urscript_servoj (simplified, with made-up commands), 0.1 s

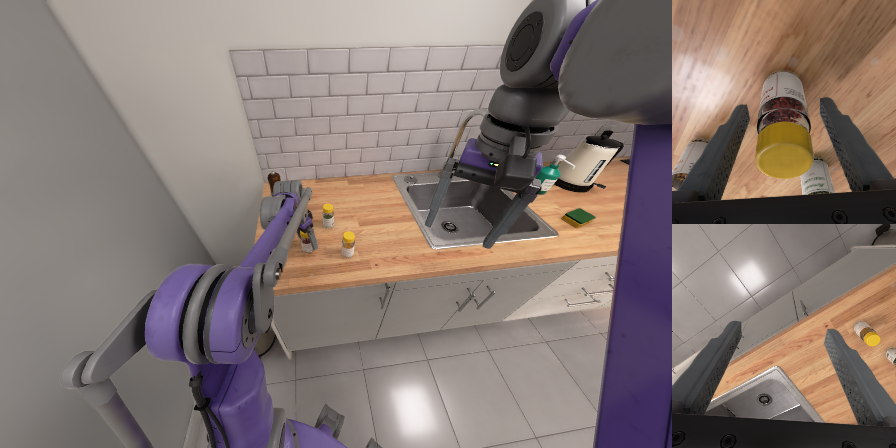R joints -29 14 36 -4 83 29, 350 0 1304, 0 0 -100, 0 100 0, 80. L joints 30 11 106 11 76 -44, 429 402 958, 17 -4 -99, 22 98 0, 68. Torso joints 288. Camera 29 42 1569, 61 36 -71, 52 -86 0
right: servoj([-0.4987, 0.2456, 0.6264, -0.0648, 1.4527, 0.5032])
right: rq_move(0)
left: servoj([0.5178, 0.1984, 1.8516, 0.1843, 1.3280, -0.7657])
left: rq_move(39)
set_torso([0.288])

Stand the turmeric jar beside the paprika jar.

right: servoj([-0.4982, 0.2447, 0.6271, -0.0646, 1.4525, 0.5026])
left: servoj([0.5149, 0.1750, 1.7324, 0.1716, 1.3508, -0.8118])
